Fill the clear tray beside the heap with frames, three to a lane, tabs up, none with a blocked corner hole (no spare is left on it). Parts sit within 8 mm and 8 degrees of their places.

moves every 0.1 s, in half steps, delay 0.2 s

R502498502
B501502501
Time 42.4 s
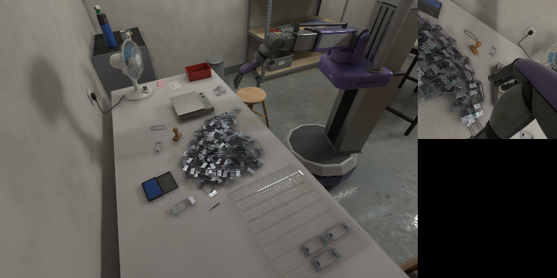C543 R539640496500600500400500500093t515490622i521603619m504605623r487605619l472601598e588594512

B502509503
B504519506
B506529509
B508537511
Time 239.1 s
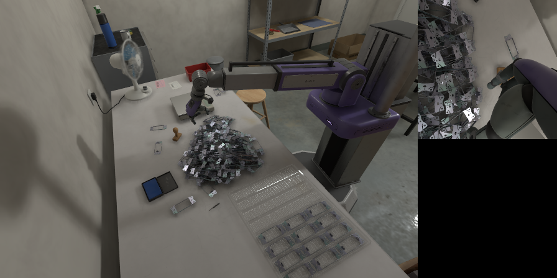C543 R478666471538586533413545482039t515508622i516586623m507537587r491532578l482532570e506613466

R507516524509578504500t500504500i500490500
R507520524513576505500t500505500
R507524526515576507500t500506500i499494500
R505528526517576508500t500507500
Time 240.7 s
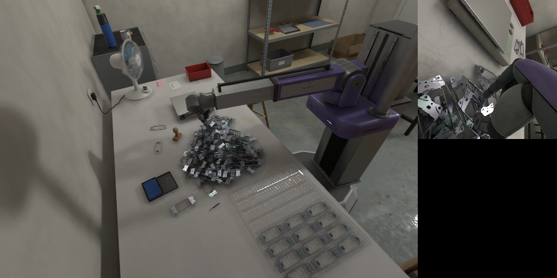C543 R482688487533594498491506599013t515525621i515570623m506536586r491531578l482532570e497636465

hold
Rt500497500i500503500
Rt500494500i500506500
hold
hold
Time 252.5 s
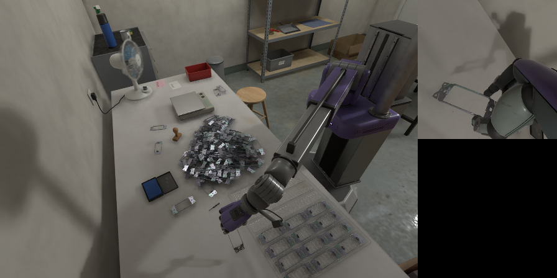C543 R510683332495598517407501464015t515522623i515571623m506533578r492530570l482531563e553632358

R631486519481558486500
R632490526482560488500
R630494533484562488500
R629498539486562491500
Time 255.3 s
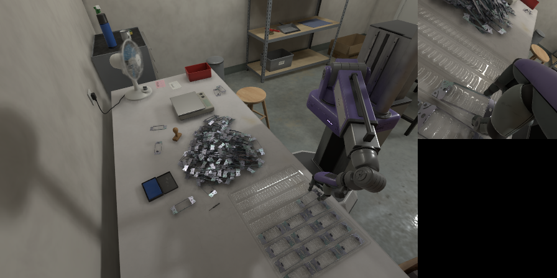C543 R593699372486599494457499590015t515522623i515571623m506533578r492530570l482531563e622646375

hold
hold
hold
hold
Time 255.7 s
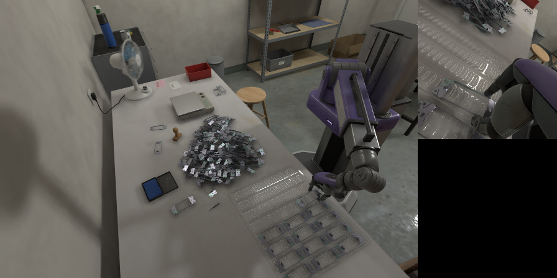C543 R593699372486599494457499590015t516522622i515571623m506533578r492530570l482531563e622646376

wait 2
Rt500504500i500497500r500500499
R498496502t499500500i501500500r500501500l499500500
Rt500499500i500501500r499500500l499500500
R500496502i500501500r500499500l501500500
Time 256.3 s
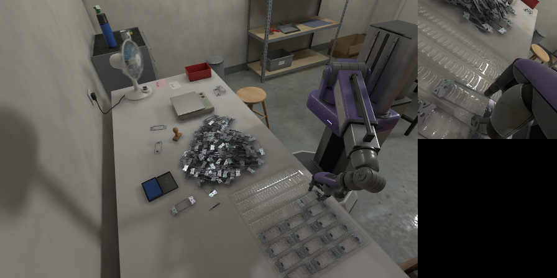C543 R593699372486599494457499590016t516521623i515571623m506533578r492530570l482530563e622646376

R500496500t501499500i500501500r500499500l501500500
R500494500i500502500
R500486502t500495500i500505500l500500501
R504476503i500507500m500501503r500501503l500501502
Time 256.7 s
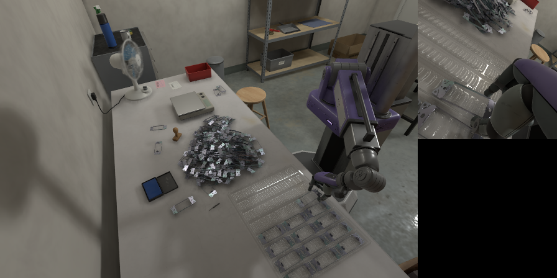C543 R593698371486599494457499590018t516520623i515573623m506533578r492529571l482530562e622646375

R514464501498498500500t499497500i500504500m500502504
R533456497496496497500t499500500m500502505r500501503l501501502
R565460493495490493500t499502500r500501505l500501506
R591470493494486489500i500499500m500501503l500501506
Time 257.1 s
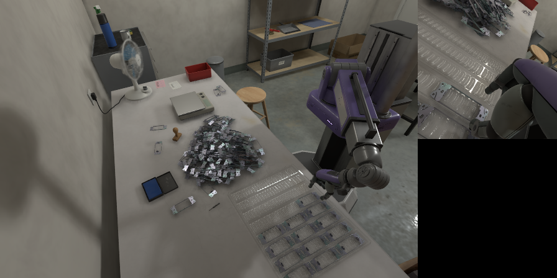C543 R596692371486599492456501590026t515516622i515578623m506535582r492530573l482531564e624641376

R613478495493482484500m500501503l500501502
R623484499494480482500l500501502
R630486505494478480500
R627486510496478481500m500500501
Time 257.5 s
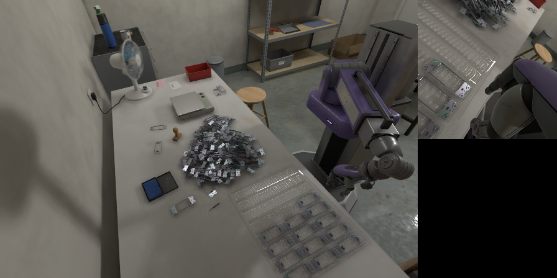C543 R616687370496599488447508584024t515518622i515577623m506536586r492531578l482532569e639635380

R621488515496480481500
R610488519495480483500
R586490518497484485500
R558492514498488489500
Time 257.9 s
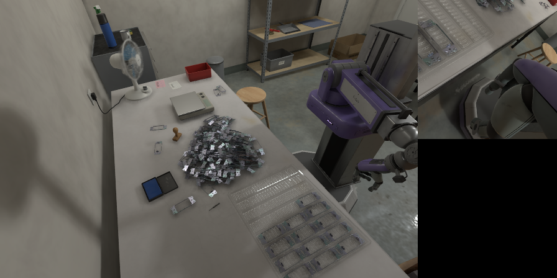C543 R640685372508598485437517576024t515518623i515577623m506536587r492531578l482532570e655631386

R529498508
hold
hold
R500498500
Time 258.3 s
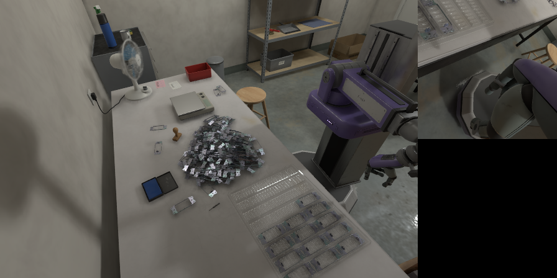C543 R648684373513598485434520572024t515518622i515577623m506536587r492531578l482532570e660630389

hold
hold
hold
B506503500
B519509500
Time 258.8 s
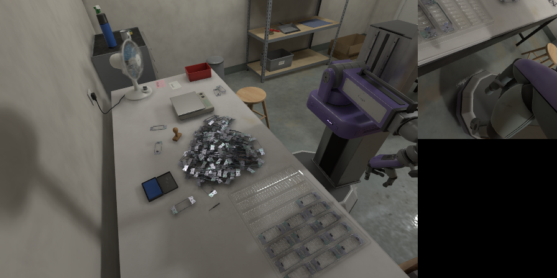C543 R648684373514598485434521573024t515518622i515577623m506536587r492531578l482532570e660630389

B535517500
B545521500
B548523500
B543520500
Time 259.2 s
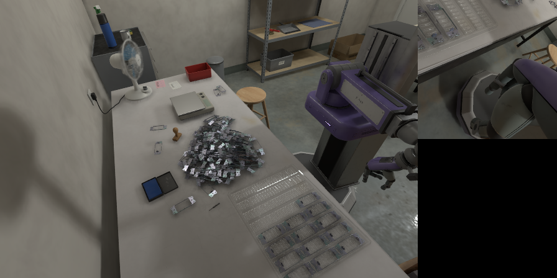C543 R640684367514598485434521573024t515518622i515577623m506536587r492531578l482532570e650630380

B532515500
B516508500
hold
hold
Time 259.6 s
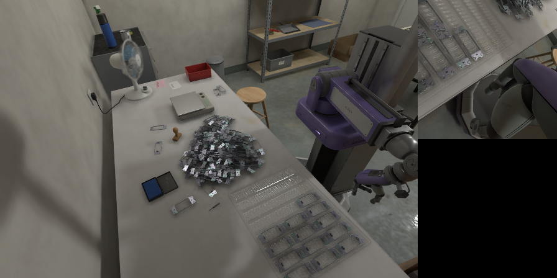C543 R627685356514598485434521573024t515518622i515577623m506536587r492531578l482532570e639630372

hold
hold
hold
R483500494498502500500
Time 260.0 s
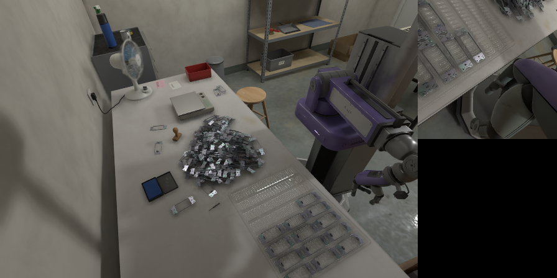C543 R626684356514598485434521573024t515518622i515577623m506536587r492531578l482532570e638630371

R461500484498506502500
R427502468495510503500
R400506459493514505500
R380506456491516504500
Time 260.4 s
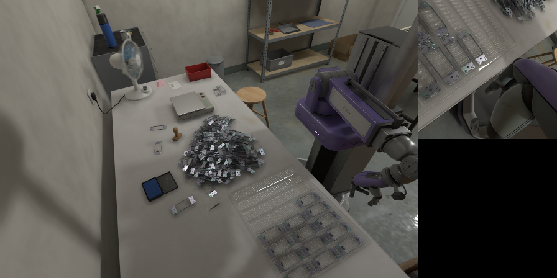C543 R622685354513598483436521574024t515518622i515577623m506536587r492531578l482532570e633630368

R370506458491518506500
R362506465491518506500
R361508473491518506500
R363506481492516507500
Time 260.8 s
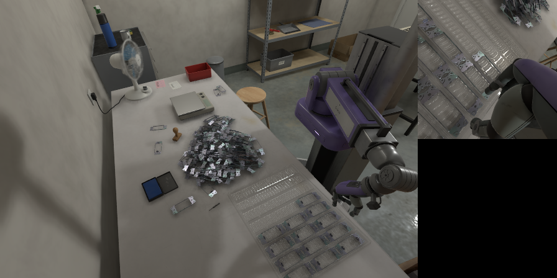C543 R599686345508597477444523579024t515518622i515577623m506536587r492531578l482532570e614631361

R362506487492516509500
R358504495494516509500
R359506501494516509500
R359504509494516509500
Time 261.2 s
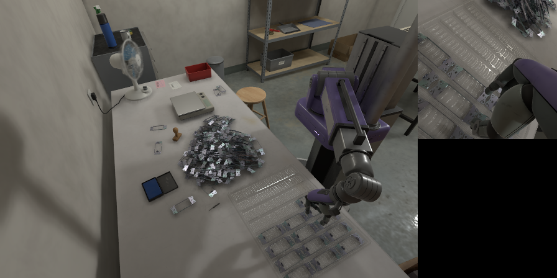C543 R572687341502596472452526584024t515518622i515577623m506536587r492531578l482532570e593632358

R362504516494516509500
R361504522496514509500
R363506528496514509500
R366506535496514509500
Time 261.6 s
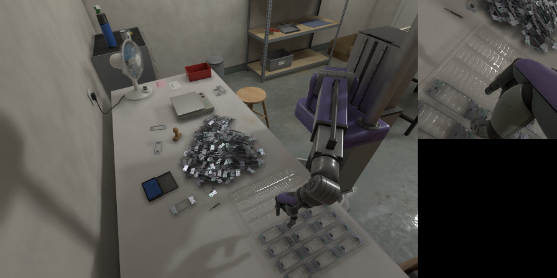C543 R545689343495595469459526587024t515518622i515577623m506536587r492531578l482532570e571634358

R365504541496514509500
R367504548498514510500
R370504552498514510500
R373504559500514510500
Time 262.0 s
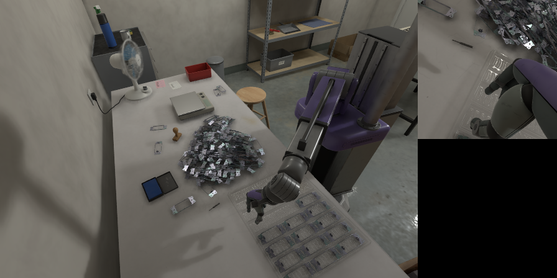C543 R519690349488594468466527590024t515518622i515577623m506536587r492531578l482532570e551635363

R374504563500512510500
R380504565500512508500
R390504565498512508500
R415502554499510506500
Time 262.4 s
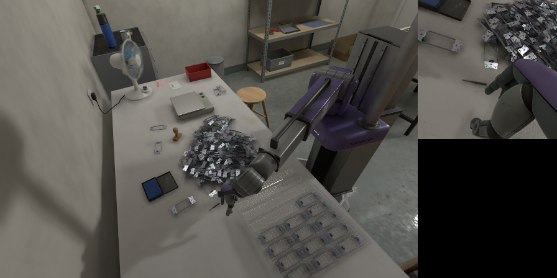C543 R495691360480593469472525593024t515518622i515577623m506536587r492531578l482532570e531637370

R443500539499506506500
R471498520
R490498510
hold
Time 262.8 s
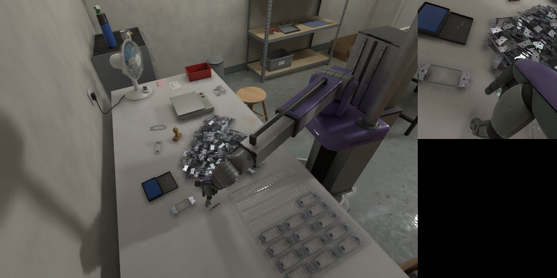C543 R479692369475592469476525594024t515518622i515577623m506536587r492531578l482532570e520638376

hold
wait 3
R504498503
hold
hold
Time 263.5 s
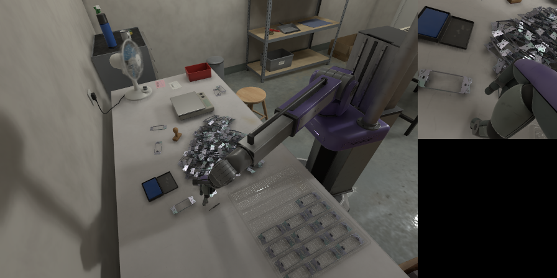C543 R479692370475592469476525594024t515518622i515577623m506536587r492531578l482532570e521639376

hold
R487500505503494507500
R470502508507488516500
R446508513513476527500
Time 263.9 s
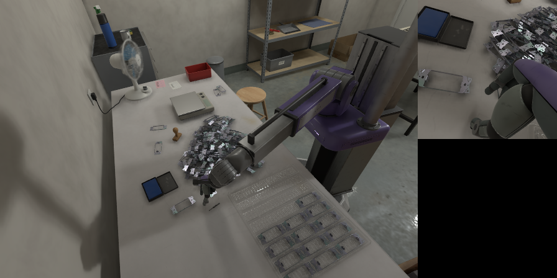C543 R478692370474592470475524594024t515518622i515577623m506536587r492531578l482532570e521639376

R434514515517468536500
R438522512515468534500
R453528509513474527500
R472532504509484516500
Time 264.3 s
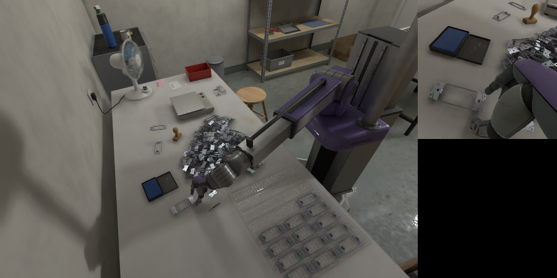C543 R467695372462588472455509589024t515518622i515577623m506536587r492531578l482532570e521647379

R489534504504492509500
R497528504
R502520502
hold
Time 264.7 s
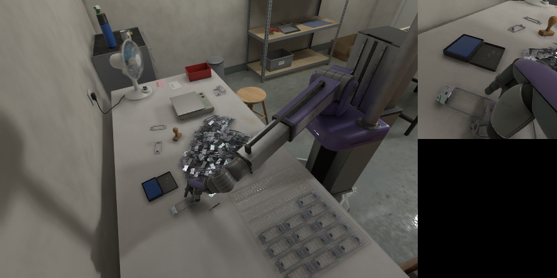C543 R463701373458586473448501586024t515518622i515577623m506536587r492531578l482532570e521655380

hold
hold
Rt500501500i500506500
Rt500505500i500503500
Rt500508500i500498500
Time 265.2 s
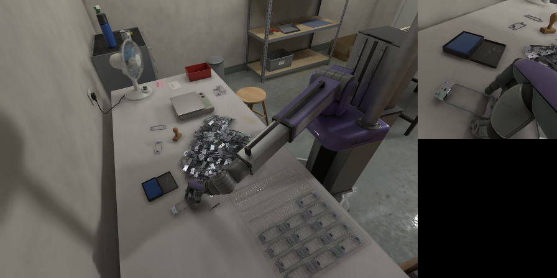C543 R463703373457586473448502586024t515518622i515578623m506536587r492531578l482532570e521656380

Ri500492500
hold
Rt500504500i500495500
Rt500503498i500491499
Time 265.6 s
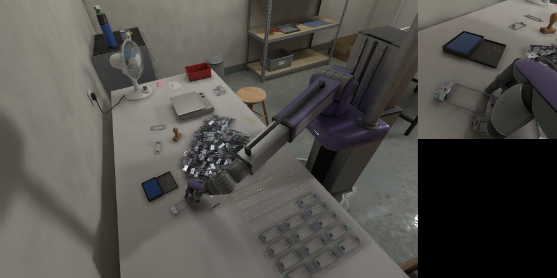C543 R463703373457586473449502586017t515524623i515575623m506536587r492531578l482532570e521656380

Rt501508497i501487498m500499497r500499497l501499498
Rt501513496i502483498m500498496r500499496l501499496
Rt501512497i501490499m500498496r500499496l502499496
Rt500508498i500493499m500498496r500499496l502499496
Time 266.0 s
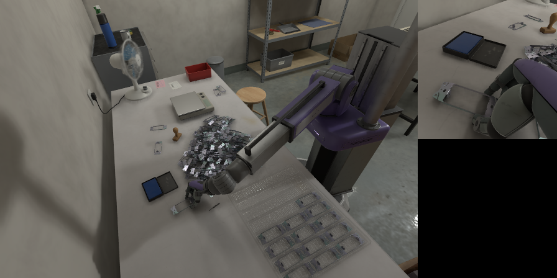C543 R463703373457586473449502586015t515523622i515572623m506535584r492530576l482532568e521656380

Rt500507498i500494499m500498496r500499496l501499496
Rm500499496r500499496
Rm500499497r500499496l500500498
R500494502m500500497r500500497
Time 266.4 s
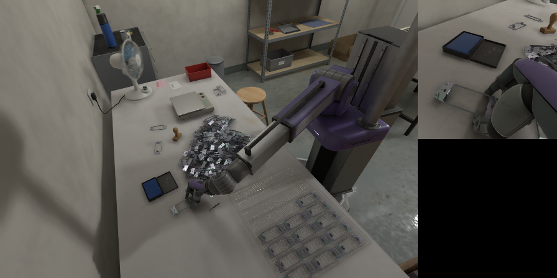C543 R463703373457586473449502586014t515523622i515572623m507533579r492529571l483530563e521656380

R499482504
R501460504
R502430502
R502410500
R502414500
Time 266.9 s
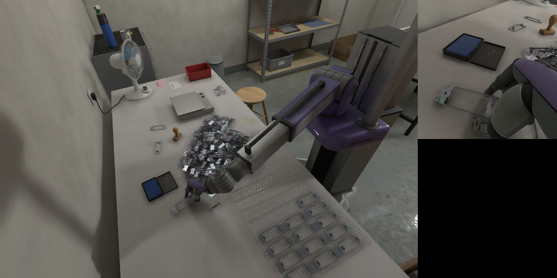C543 R463698373457586473449502586014t515523622i515572623m507533577r492529570l483531562e521650380

R502436502i501492500
R500466502t500507499r499500498
R500486502
hold
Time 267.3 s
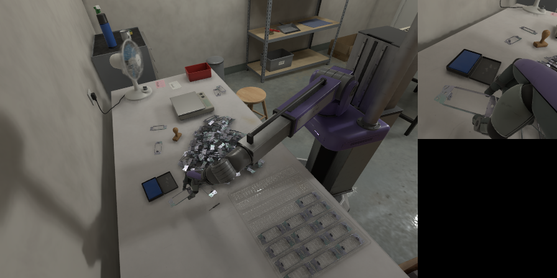C543 R463684373458586473448502586014t515524622i515573623m507533577r492529570l483531562e521640380

Ri501494499
Rt501506499
R500496498506494501500r500501499l501501502
R500494490512486501500m500500501r500501500
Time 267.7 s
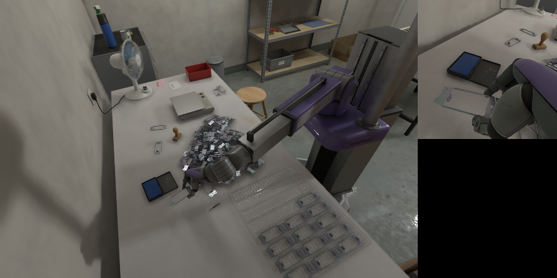C543 R463683373457586473449502586015t514522622i515571623m507533577r492529569l483531561e521639380

R501488478527472499500
R499484467541460498500
R500482459553450499500
R501484457559446500500
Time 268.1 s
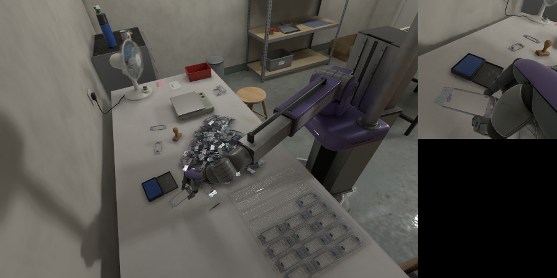C543 R463682370461589478438492578015t515522622i515571623m507533578r492530571l483531562e522639377

R503486458564446499500
R505490458564448499500
R507492458566448499500
R506496460567450500500
